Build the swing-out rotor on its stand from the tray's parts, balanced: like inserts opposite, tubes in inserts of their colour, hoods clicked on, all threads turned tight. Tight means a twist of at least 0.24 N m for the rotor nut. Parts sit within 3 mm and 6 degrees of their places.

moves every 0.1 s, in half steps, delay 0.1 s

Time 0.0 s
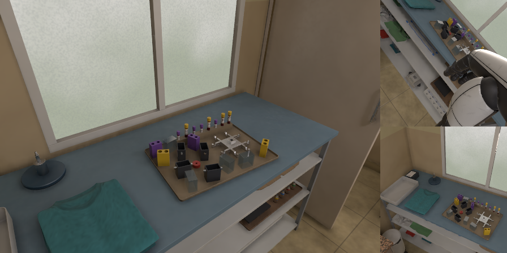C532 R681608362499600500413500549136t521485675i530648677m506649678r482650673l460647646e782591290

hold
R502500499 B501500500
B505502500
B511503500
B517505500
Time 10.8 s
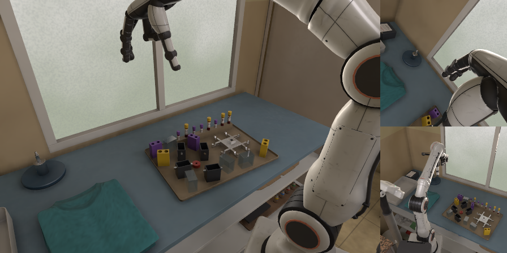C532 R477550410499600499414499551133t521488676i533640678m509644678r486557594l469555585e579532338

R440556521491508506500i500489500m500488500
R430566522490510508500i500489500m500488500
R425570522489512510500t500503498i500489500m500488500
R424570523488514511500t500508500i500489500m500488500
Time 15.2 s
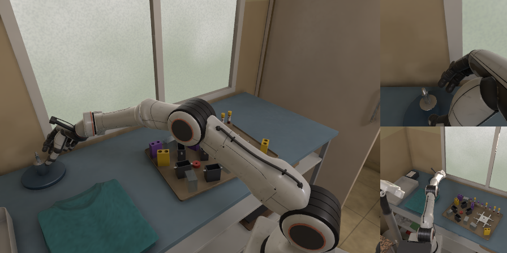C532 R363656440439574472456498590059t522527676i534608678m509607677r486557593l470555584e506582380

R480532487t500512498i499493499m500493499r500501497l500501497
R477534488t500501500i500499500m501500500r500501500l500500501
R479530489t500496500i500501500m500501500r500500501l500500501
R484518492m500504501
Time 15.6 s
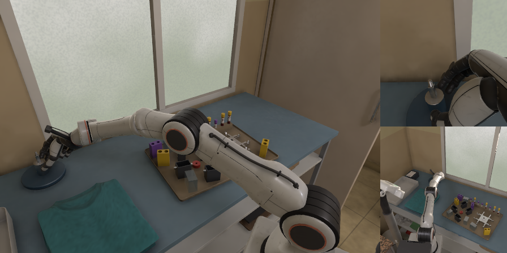C532 R358664437439574472456498590054t522530676i533606678m509606677r486557593l470556584e502589380

R492510495
hold
hold
hold
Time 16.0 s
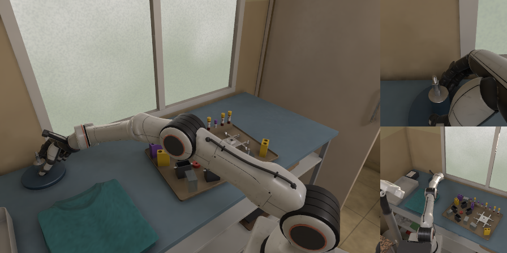C532 R357665437439574473456497590059t522526676i533607678m509607678r486557594l470556585e502591380

Rt500505500i500496500m500495500
hold
Rt500505500i500496500m500495500
Rt500503500i500496500m500495500
Rt500503500i500496500m500495500
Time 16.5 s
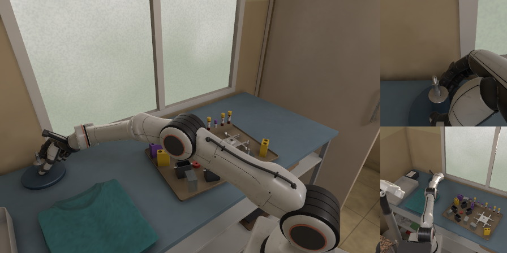C532 R357665437439574473456497590050t522531676i533603678m509602678r486557594l470556585e502591380

Ri500496500m500495500
Rt499503500i500496500m500495500
Rt499503500i500496500m500495500
Rt500503500i500496500m500495500
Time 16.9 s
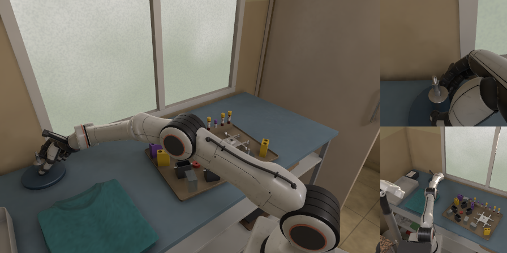C532 R357665437439574473456497590041t521534676i533597678m509596678r486557594l470556585e502591380

Rt500503500i500501500m500500499
Rt500504500m500501499
Rt500499500i500499500m500498499
Rt501509498i500493499m500492498r500500498l501500499
Rt502521495i499487498m500486496r500500496l501500496
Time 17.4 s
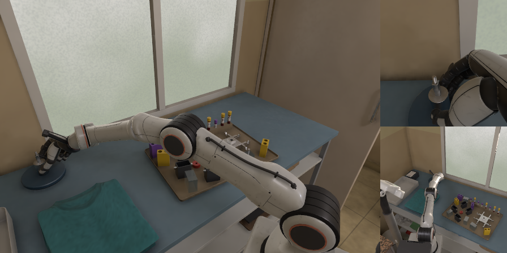C532 R357665437439574473456497590038t521537676i534597678m509595678r486557594l470556585e502591380

Rt503529491i498485496m499484494r500500496
Rt503531490i498485496m499483494r500500496l501501496
Rr500500496l501501496
Rr500500496
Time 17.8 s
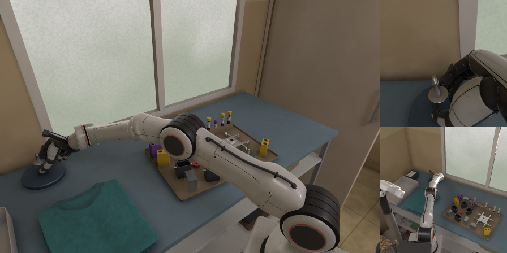C532 R357665437439574473456497590033t521539676i534594678m508593678r486557589l470556581e502591380

Rr500501496l500501497
Rr500501496l500501497
hold
R503496499r499501496l500501497
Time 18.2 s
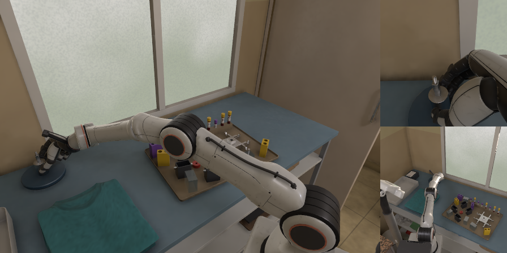C532 R357665437439574473457497590033t521539676i534594678m508593678r486558584l470558576e502591380

R501492498
R501486498
R501482498r500502498l500501498
R503478499
